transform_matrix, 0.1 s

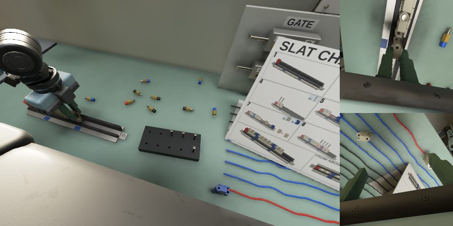R 337 -575 156, 1 1 -100, -86 51 0, 110. L 357 391 57, 0 0 -100, 100 -2 0, 13. Base. Head 17 54. Camera 188 21 436, 56 17 -81, 30 -95 0
right matrix: -0.511 -0.860 0.009 0.337 -0.859 0.511 0.009 -0.575 -0.013 -0.003 -1.000 0.156; gripper: 0.110
left matrix: 0.017 1.000 -0.004 0.357 1.000 -0.017 0.002 0.391 0.002 -0.004 -1.000 0.057; gripper: 0.013
base: 0.000 0.000 0.000
head: 0.302 0.949

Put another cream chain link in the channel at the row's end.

right matrix: -0.511 -0.859 0.008 0.337 -0.859 0.511 0.009 -0.574 -0.012 -0.003 -1.000 0.156
left matrix: 0.014 1.000 0.000 0.358 1.000 -0.014 0.006 0.399 0.006 0.000 -1.000 0.054; gripper: 0.000
head: 0.301 0.947
